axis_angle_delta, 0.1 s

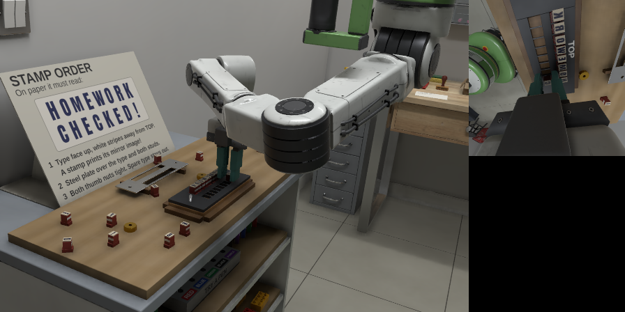R 638 116 64, 0 0 -100, 100 0 0, 21. Base. Camera 184 1010 487, 42 -84 -35, -88 -47 7

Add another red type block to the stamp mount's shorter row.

position: 0.0 0.0 0.5; rotation: -0.95 -0.29 0.16 0.1
base: 0.0 0.0 0.0
